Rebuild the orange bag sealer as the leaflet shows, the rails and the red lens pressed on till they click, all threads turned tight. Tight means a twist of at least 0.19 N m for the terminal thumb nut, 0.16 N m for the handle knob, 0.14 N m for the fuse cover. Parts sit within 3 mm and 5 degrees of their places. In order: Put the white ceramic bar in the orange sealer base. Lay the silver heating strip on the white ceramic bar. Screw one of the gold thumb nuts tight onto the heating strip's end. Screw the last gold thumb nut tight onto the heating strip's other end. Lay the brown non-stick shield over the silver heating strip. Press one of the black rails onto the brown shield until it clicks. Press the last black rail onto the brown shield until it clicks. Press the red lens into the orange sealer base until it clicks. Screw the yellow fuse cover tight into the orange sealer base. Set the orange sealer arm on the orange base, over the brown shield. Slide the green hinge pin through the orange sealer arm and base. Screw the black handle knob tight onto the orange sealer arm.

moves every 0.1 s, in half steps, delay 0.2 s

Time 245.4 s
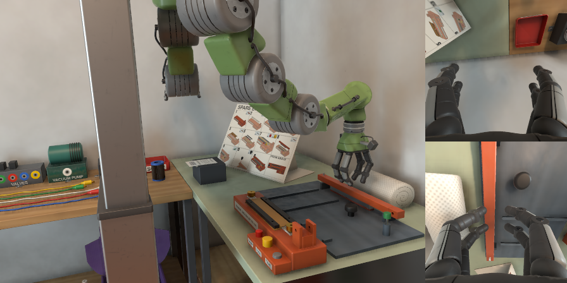C513 R605594515500600500406500467031t519476647i518523647m482523646r482477647e546532461 L465535662498597526401501486126t518574647i518426647m482426647r482574647e472507575

R500510500503502499500
R499504497
R499500497501500498500
R499500497
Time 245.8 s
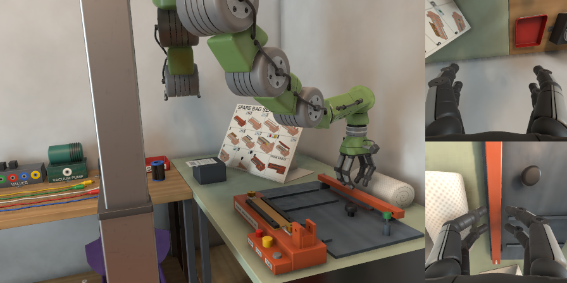C513 R606597516499600500405500469031t519476647i518523647m482523646r482477647e550528463 L465535661498597526401501486126t518574647i518426647m482426647r482574647e472507575

hold
hold
hold
hold
hold
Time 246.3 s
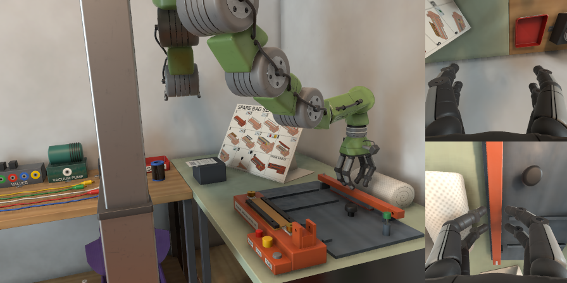C513 R607597516500600500405500469031t519476647i518523647m482523646r482477647e550529463 L465535661498597526401501486126t518574647i518426647m482426647r482574647e472507575

hold
R497498497
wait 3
R497508497t500498500i500503500m500503500r500497500
R497520497500502500500
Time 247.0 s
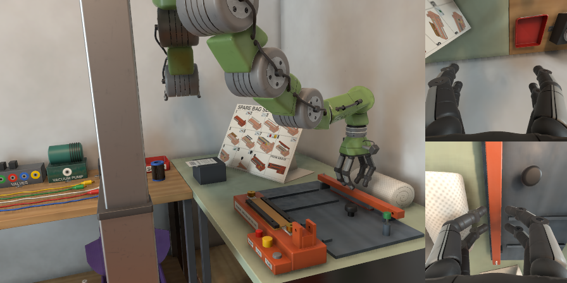C513 R606597516500600500405500469031t519476647i518523647m482523646r482477647e549529463 L465535661498597526401501486126t518574647i518426647m482426647r482574647e472507575

R496524499
R496522499
R499520497
R499518496
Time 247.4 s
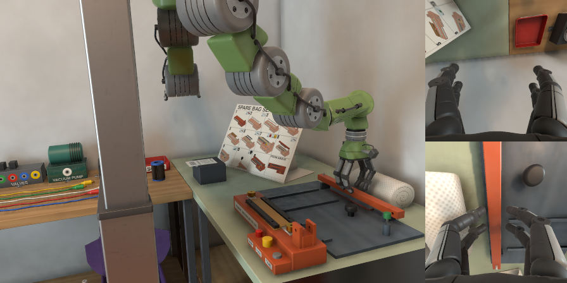C513 R606601516500600500405500470035t519475647i518526647m482526646r482474647e550529464 L465535661498597526401501486126t518574647i518426647m482426647r482574647e472507575

R499508497
hold
hold
Rt500503500i500497500m500497500r500503500
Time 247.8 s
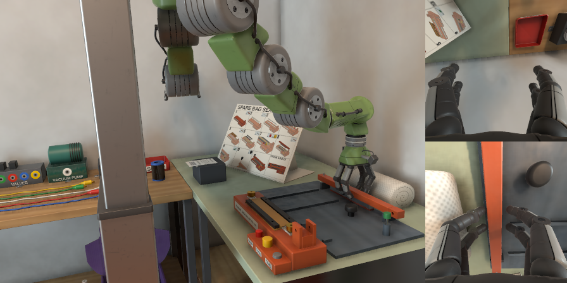C513 R606605516500600500405500470036t519474647i518526647m482526646r482474647e550529464 L465535661498597526401501486126t518574647i518426647m482426647r482574647e472507575

Rt500505500i500494500m500495500r500505500
Rt500505500r500505500
Rt500506500i500494500m500495500r500505500
Rt500500499i500494500m500495500r500505500
